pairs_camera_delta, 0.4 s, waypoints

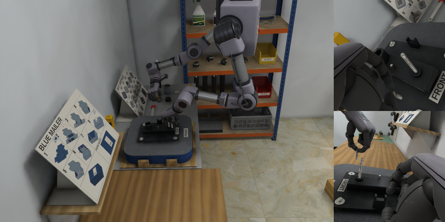R -42 -54 1898, 36 93 5, -41 20 -89, 11, tips 15 28 108, 22 64 110, 5 43 74, -11 40 66, -27 38 59. L 25 75 1689, 7 83 55, 83 26 -49, 0, tips 15 -33 108, 21 -53 109, 5 -45 63, -12 -43 56, -28 -40 51. Base. Camera 1143, -7 -85 -52

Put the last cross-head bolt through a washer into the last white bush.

R: position x=+5 y=+2 z=-4 rotation rx=-1.5 ry=-3.1 rz=-0.2 grip=+1 thumb thumb_x=+0 thumb_y=+0 thumb_z=+0 index index_x=+0 index_y=+0 index_z=+0 middle middle_x=+0 middle_y=+0 middle_z=+0 ring ring_x=+0 ring_y=+0 ring_z=+0 little little_x=+0 little_y=+0 little_z=+0 | L: position x=+11 y=+40 z=+12 rotation rx=-1.5 ry=-0.2 rz=-0.4 grip=+1 thumb thumb_x=+1 thumb_y=-5 thumb_z=-2 index index_x=+0 index_y=+5 index_z=-3 middle middle_x=+0 middle_y=+0 middle_z=+0 ring ring_x=+0 ring_y=+0 ring_z=+0 little little_x=+0 little_y=+0 little_z=+0 | base forward=+0 left=+0 turn_left=+0.0
